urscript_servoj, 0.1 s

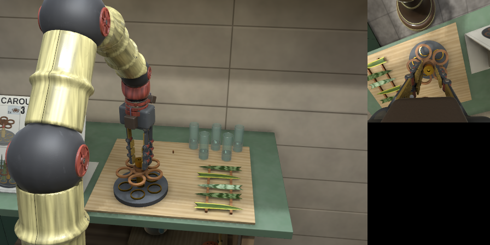R joints 25 11 22 96 0 51 -166, 527 -235 984, -1 1 -100, 64 77 0, 36. Torso joints 177. Camera -454 -66 1665, 83 -26 -49, -29 -96 1
servoj([0.4440, 0.1987, 0.3802, 1.6728, 0.0022, 0.8979, -2.8931])
rq_move(186)
set_torso([0.177])

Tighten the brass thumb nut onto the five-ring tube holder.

servoj([0.4451, 0.1971, 0.3803, 1.6744, 0.0030, 0.8988, -2.8947])
